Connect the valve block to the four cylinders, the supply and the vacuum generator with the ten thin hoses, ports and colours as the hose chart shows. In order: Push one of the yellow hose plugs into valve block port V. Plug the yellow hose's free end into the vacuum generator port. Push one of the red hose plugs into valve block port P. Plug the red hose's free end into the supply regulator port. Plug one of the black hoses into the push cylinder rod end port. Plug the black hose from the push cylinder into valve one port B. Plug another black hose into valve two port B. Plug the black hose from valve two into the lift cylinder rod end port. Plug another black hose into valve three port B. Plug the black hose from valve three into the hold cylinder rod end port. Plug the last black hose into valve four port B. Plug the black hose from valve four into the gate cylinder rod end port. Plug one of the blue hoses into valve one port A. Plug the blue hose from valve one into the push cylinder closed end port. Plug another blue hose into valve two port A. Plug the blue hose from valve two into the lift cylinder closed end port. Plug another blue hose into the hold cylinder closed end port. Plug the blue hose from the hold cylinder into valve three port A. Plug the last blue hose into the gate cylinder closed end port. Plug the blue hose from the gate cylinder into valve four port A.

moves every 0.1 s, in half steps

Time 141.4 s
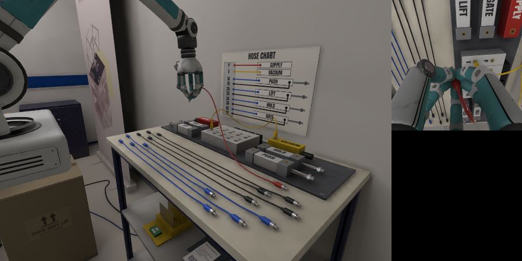C518 R494530463507600498594493467008t500486642i509496645m506507644r492509643l487496646e431433388

R613496514493460477500
R611502516497460477500t500513492m482478477r517481481l533511471
R607516513499466480500
R595532512501472482500
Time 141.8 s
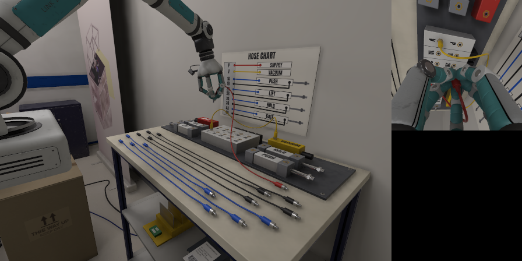C518 R522532466524597499597476497008t500486642i510496645m506508644r492510643l487496646e440442393

R568552508500478486500
R536564503501486490500i470512473r516481482l534510471
R514560500
R502546498
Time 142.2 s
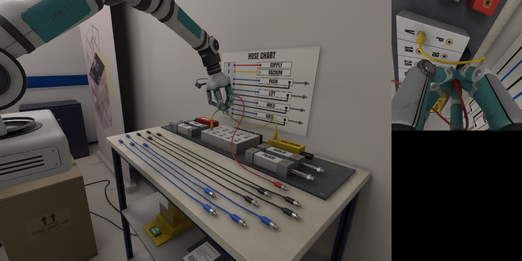C518 R529543468529596502595471506008t500486642i510496645m506508644r492510643l487496646e445448396

R498524498
Rt500515490i470510475m482476477r516478479l532510474
hold
hold
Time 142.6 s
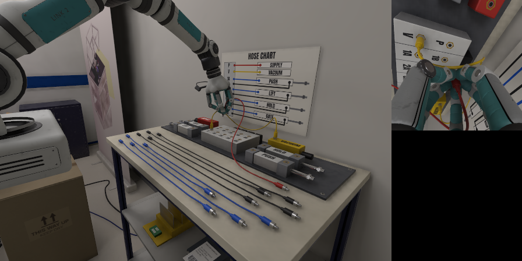C518 R529547468530595502595470506008t500486642i509496645m506507644r492509643l487496646e446449397

R493518503501498492500
R487536508502498484500
R483544508505500482500
R485542506505500482500
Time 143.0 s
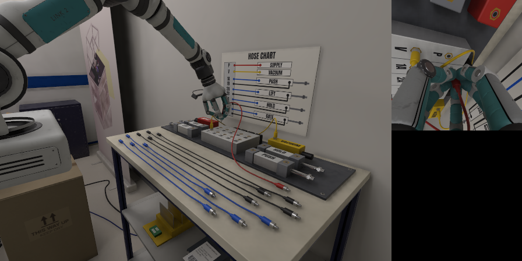C518 R527555470540592504592460505008t500486642i509496645m506507644r492509643l487496646e444449398

R492536501504498488500
R496526499
R499512496
hold
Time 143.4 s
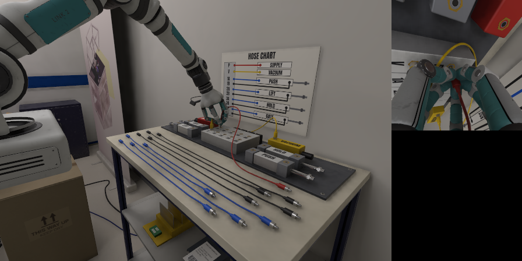C518 R526560470543590505590457506008t500486642i509496645m506507644r492509643l487496646e443450400

R500498498
R500498498
hold
R499504496
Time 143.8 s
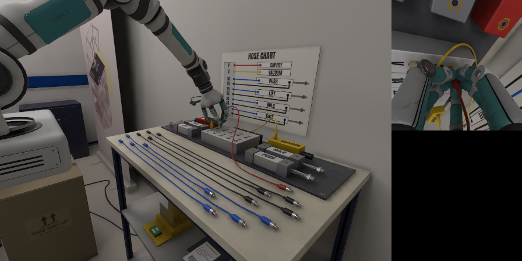C518 R526560470543590505590457506008t500486642i509496645m506507644r492509643l487496646e443450400

R498510498
R500512498
R500516498
R500518498
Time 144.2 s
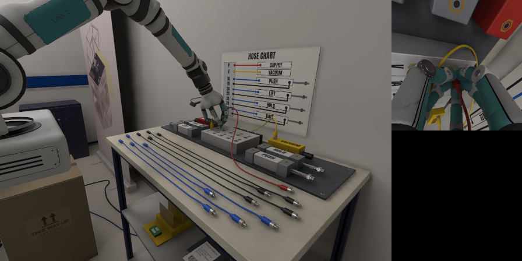C518 R527561470543590506590457506007t500487642i509496645m506507644r492509643l487497646e444451400

R500522498
R498524498
R499524496
R501526496
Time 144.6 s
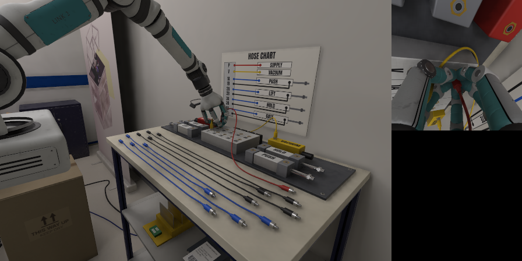C518 R526562470543590506590457506007t500487641i509496645m506508644r493510643l487497645e444452401

R501522496
hold
hold
R500512498
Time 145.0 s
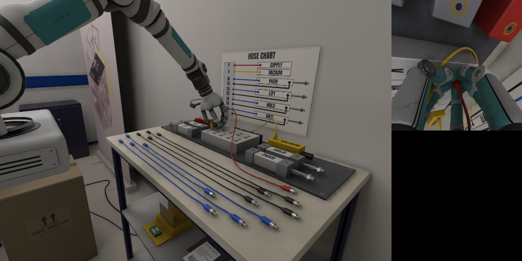C518 R526562470543590506590456506007t500487641i509496645m506508644r493510643l487497645e444452401

R500504498
R500500498
R500496498
R500494498
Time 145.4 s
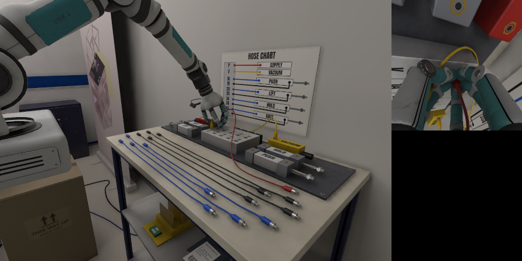C518 R526562470543590505590457506007t500487642i509496645m506507644r493509643l487497646e444452400

R500492498
hold
hold
hold
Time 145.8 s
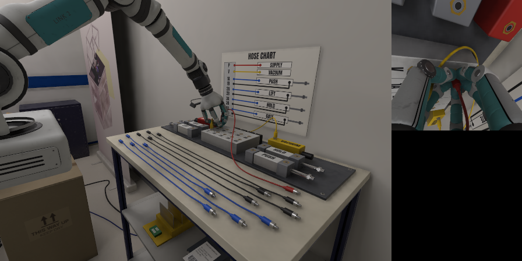C518 R526562470543590505590457506007t500487642i509496645m506507644r493509643l487497646e444451400

R500500498500500498500
R500506498501500496500
R498510498
R500514498
